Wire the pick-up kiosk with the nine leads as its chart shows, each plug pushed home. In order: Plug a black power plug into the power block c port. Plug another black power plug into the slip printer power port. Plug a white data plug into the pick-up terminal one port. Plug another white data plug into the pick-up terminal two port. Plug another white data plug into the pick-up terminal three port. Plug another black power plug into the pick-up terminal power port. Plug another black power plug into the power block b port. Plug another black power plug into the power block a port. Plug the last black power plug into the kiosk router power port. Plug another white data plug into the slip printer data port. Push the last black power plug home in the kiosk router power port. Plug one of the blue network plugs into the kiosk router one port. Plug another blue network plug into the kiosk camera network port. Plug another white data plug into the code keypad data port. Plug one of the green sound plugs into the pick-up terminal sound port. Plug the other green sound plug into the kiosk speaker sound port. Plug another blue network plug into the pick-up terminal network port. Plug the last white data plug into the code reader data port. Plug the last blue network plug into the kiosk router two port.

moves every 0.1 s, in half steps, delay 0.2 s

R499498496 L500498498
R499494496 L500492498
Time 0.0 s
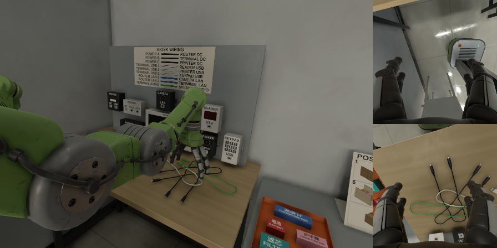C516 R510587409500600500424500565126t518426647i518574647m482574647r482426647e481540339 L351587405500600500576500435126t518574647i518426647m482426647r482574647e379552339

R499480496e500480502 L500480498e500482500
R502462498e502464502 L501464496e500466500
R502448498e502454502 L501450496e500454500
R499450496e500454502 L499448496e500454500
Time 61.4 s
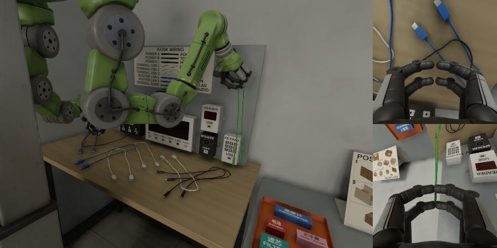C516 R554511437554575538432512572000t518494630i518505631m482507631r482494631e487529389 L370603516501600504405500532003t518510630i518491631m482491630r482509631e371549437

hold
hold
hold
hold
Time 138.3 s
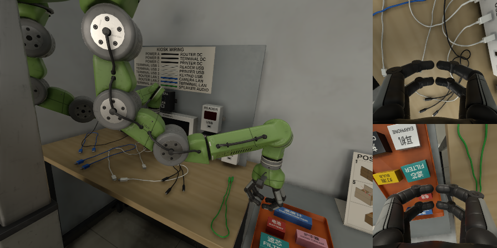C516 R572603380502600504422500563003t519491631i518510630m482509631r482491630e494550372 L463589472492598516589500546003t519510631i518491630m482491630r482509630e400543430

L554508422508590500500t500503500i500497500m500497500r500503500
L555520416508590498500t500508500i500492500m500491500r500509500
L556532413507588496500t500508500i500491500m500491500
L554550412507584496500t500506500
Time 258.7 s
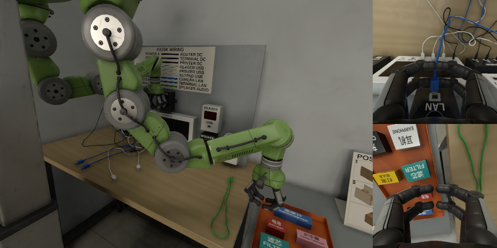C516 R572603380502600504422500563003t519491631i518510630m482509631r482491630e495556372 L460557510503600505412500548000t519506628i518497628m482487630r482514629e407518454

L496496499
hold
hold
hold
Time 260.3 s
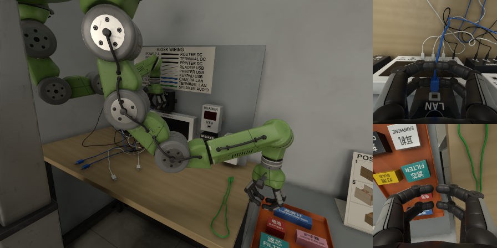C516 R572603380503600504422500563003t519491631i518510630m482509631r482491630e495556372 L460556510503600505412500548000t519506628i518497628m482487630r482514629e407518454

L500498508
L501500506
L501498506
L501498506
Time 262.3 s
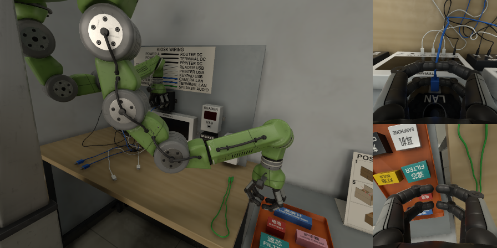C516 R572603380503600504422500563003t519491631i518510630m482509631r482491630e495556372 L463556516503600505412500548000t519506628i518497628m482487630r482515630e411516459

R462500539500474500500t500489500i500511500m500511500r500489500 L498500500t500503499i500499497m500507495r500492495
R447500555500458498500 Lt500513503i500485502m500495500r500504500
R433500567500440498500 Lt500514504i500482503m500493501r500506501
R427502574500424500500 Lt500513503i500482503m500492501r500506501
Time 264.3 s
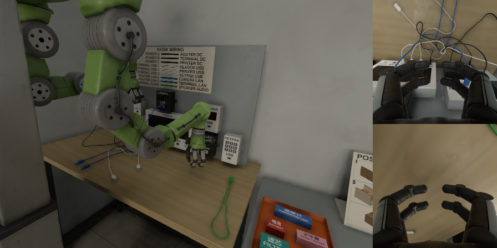C516 R513605448496600498542500409026t519479631i518521630m482521631r482479631e471554387 L421551516503600506411501545017t519517630i518484631m482484631r482517630e387520449

R400500537500416502500 L375516520498492502500t500497500i500505500m500505500r500495500
R394502528502416502500 L379534509498492502500t500497500m500504500r500495500e461530492
R386500522502416502500 L393556488500492502500t500496500
R379502517500416500500 L408576468500494502500t500496500
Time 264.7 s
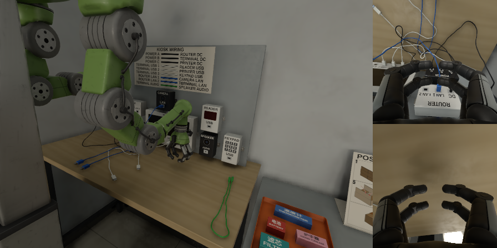C516 R492606457498600496588499452026t519479631i518521630m482521631r482479631e466554388 L395555521503600504409501540008t519513630i518489631m482489631r482511630e378522448

R374500516500420500500 L426592462500494502500t500497498i500507497m500506497r500495497
R374502514500426502500 L440606469498494502500t500499500i500501500m500501500r500500501
R386506512501442504500e486496503 L453616482498494502500r500500501e489562470
R404508512500462502500 L462618496500494502500i500497501
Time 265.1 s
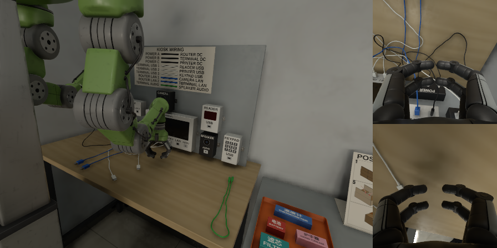C516 R466606461502600495600498509026t519479631i518521630m482521631r482479631e460553388 L378574515503600504407501536000t519509629i518493629m482493629r482508629e373537439

R422514510500482502500 L470610505500494500500
R438522508 L477596509
R464526504 L485568507502498502500m500499500
R486524501 L490540502
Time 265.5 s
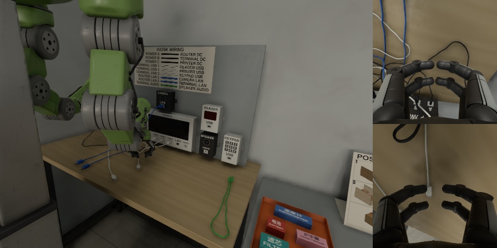C516 R448609464502600495596499527026t519479631i518521630m482521631r482479631e456553390 L371597515502600503406501533003t519510631i518491630m482491630r482509631e371547437

R499516496 L496516499
L502504498
hold
L502498498500500500500
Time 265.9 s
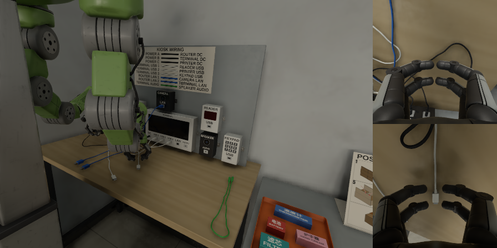C516 R447613464502600495596499526026t519479631i518521630m482521631r482479631e456555390 L369603516502600504405500532003t519510631i518491630m482490630r482509631e371550437

R500500498
R502510498 L500498498
R503522497500502500500
R503530497
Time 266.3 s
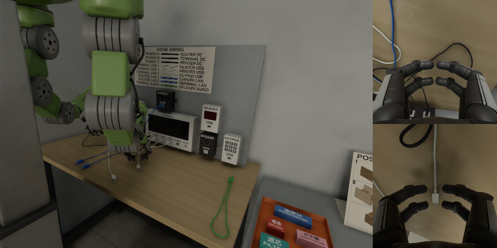C516 R447615464502600495597500526026t519479631i518521630m482521631r482479631e456555390 L369603516502600504405500532003t519510631i518491630m482490630r482509631e371550437

R503534495
R501530496
R502524498
hold
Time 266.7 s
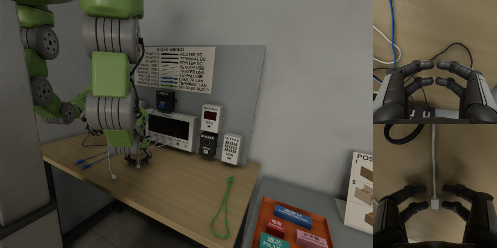C516 R447621464502600495597500525026t519479631i518521630m482521631r482479631e456557390 L370603516502600504405500532003t519510631i518491630m482490630r482509631e371550437

R502506498i500500501
hold
Rt500503501i500498501m500497500r500503500
Rt500504501i500496501m500495500r500505500
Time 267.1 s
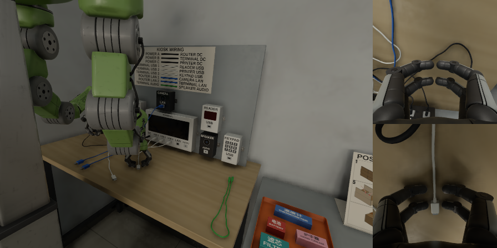C516 R447622464501600496597500525025t519480630i518521630m482521631r482479631e456557390 L369603516502600504405500532003t519510631i518491630m482490630r482509631e371550437

R501504496m500495500
Rt500503501i500496501m500495500r500505500
Ri500496501m500495500r500505500
Rt500502501i500496501m500495500r500505500
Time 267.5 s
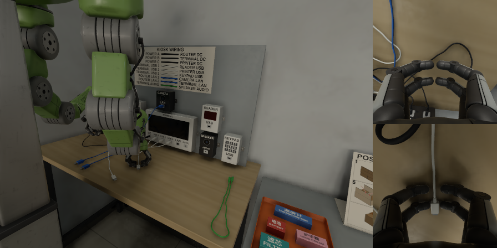C516 R447622464501600496597500525017t519484630i518517630m482516631r482484631e456557390 L370603516502600504405500532003t519510631i518491630m482490630r482509631e371550437

Rt500503501i500496501m500500499r500500499
Rt500503500i500495500r500499499
Rt500503500i500495500
Rt500503501i500495501
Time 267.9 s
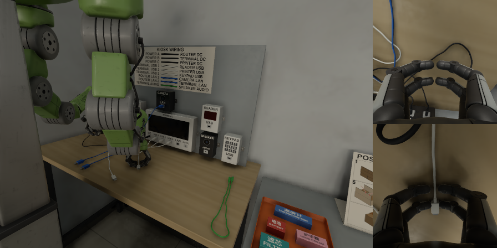C516 R447622464501600496597500525009t519487630i518512630m482516631r482484631e456557390 L369603516502600504405500532003t519510631i518491630m482490630r482509631e371550437

Rt500503501i500496501
Rt500503501i500496501
Rt500503500i500496500
Rt500503500i500495500
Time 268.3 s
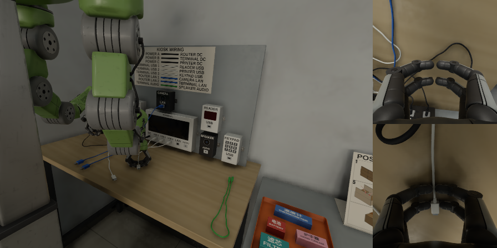C516 R447622464501600496597500525001t519490630i518507630m482516630r482484631e456557390 L369603516502600504405500532003t519510631i518491630m482490630r482509631e371550437

Rt500503500
Rt500503500i500498500
Rt500506496i500488493m500488494r500512494
Rt500514489i500478482m500477485r500524484
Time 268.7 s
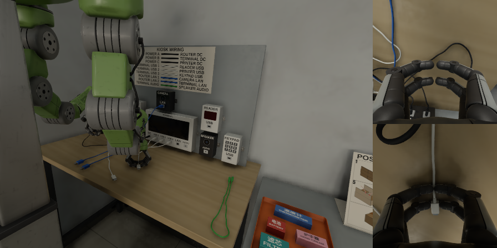C516 R447622464501600496597500525000t519491631i518507631m482516630r482484631e456557390 L369603516502600504405500532003t519510631i518491630m482490630r482509631e371550437

Rt500520483i500470472m500470476r500531476
Rt500519485i500471475m500471478r500530477
Ri500472476
Ri500473477
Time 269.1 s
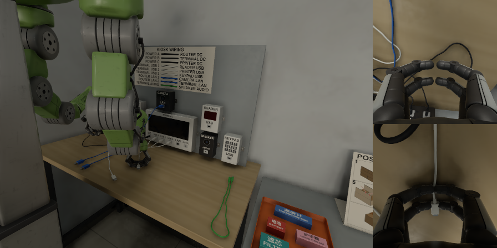C516 R447622464502600496597500525000t519493628i518504628m482514629r482486629e456557390 L369603516502600504405500532003t519510631i518491630m482490630r482509631e371550437

Rt499518487
hold
Rm500471477
Rt500518486i500472476m500470477
hold
R501492496
R501480496
R502466498t500519485i500472475
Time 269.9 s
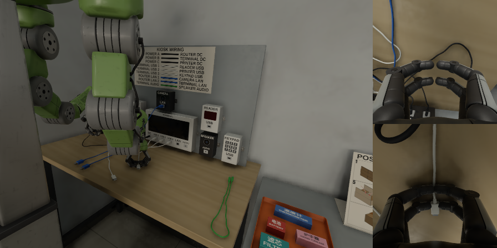C516 R447622464502600496597500525000t519493629i518504629m482514630r482486630e456557390 L369603516502600504405500532003t519510631i518491630m482490630r482509631e371550437

R500456498r500531477
R500456498
R500464498
R502480498r500531476
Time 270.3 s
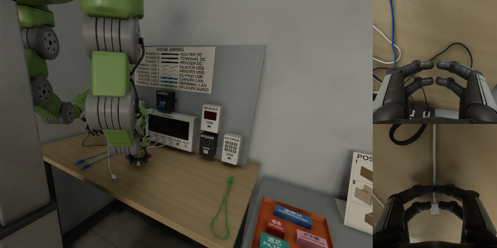C516 R447615464501600496597500525000t519493629i518504629m482514630r482486630e456555390 L370603516502600504405500532003t519510631i518491630m482490630r482509631e371550437

hold
hold
hold
hold
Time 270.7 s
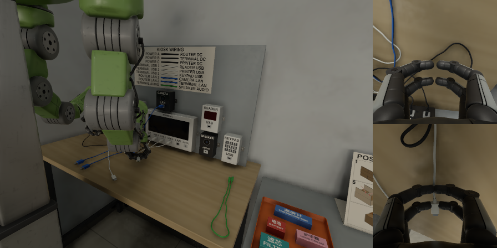C516 R447611464502600495597500525000t519493629i518504629m482514630r482486630e456554390 L369603516502600504405500532003t519510631i518491630m482490630r482509631e371550437

hold
R501498496
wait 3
R516500496500508500500i500471474
R536500494500520500500
R566498491500542500500
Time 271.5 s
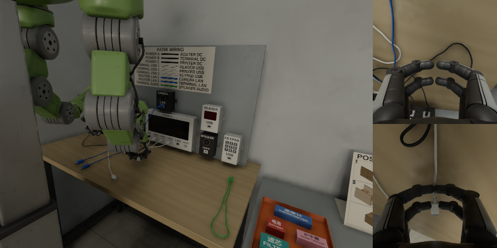C516 R448611463502600495597500523000t519493630i518505630m482514630r482486630e456554390 L369603516502600504405500532003t519510631i518491630m482490630r482509631e371550437

R592496489500562500500
R604496489502576500500 L502498498
R606498486502586500500
R599498484500590500500
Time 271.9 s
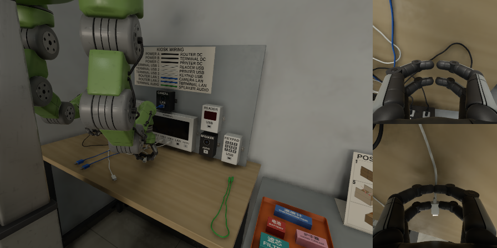C516 R462611462499600495599500490000t519493630i518504630m482514630r482486630e460555388 L369603516502600504405500532003t519510631i518491630m482490630r482509631e371550437

R594496483500592498500
R588496482500590498500t499520484
R581496479500590498500
R577496478500590498500
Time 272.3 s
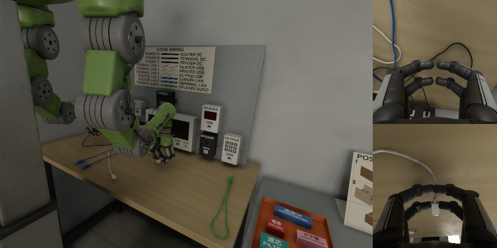C516 R483611459496600497573500431000t519493630i518504630m482514630r482486630e464556387 L370603516502600504405500532003t519510631i518491630m482490630r482509631e371550437

R575498477502590498500i500471473m500469476
R573498477502590498500
R568498476500590498500
R567498479500590498500
